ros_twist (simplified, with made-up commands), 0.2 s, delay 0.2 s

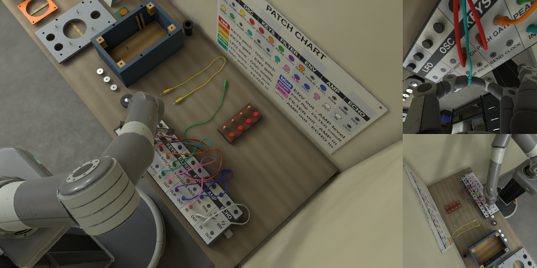R 411 -21 76, -20 18 -96, -80 -59 5, 4, tips 0 -15 157, 30 109 169, 0 12 159, -30 108 169. Base. Camera 311 -425 1184, 23 22 -95, 66 -75 -2

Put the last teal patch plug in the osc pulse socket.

twist: {linear: {x: 0.000, y: -0.001, z: 0.116}, angular: {x: 0.00, y: 0.00, z: 0.00}}
gripper: {position: 0.000}
thumb: {thumb_x: 0.000, thumb_y: 0.000, thumb_z: 0.000}
index: {index_x: 0.000, index_y: -0.017, index_z: 0.006}
middle: {middle_x: 0.000, middle_y: 0.000, middle_z: 0.000}
ring: {ring_x: 0.000, ring_y: -0.017, ring_z: 0.006}
cmd_vel: {linear: {x: 0.000, y: 0.000}, angular: {z: 0.00}}
